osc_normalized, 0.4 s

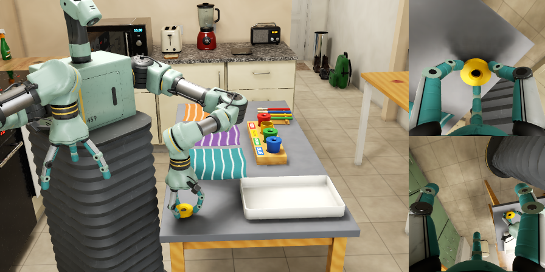R 342 -250 251, 0 0 -100, 0 100 0, 142, tips 0 -82 147, 71 41 147, -71 41 147. L 419 35 25, 0 0 -100, 23 -97 0, 52, tips 0 31 146, 30 -17 146, -31 -18 146. Base. Camera 1195 -689 739, -62 67 -41, 74 67 -3

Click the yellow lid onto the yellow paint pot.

[0.000, 0.000, 0.000, 0.000, 0.000, 0.000, -1.00, 0.000, 0.000, 0.000, 0.000, 0.000, 0.000, 0.000, 0.000, 0.000, -0.005, 0.031, 0.371, 0.000, 0.000, 0.000, 0.47, 0.000, 0.000, 0.000, 0.000, 0.000, 0.000, 0.000, 0.000, 0.000, 0.000, 0.000, 0.000]
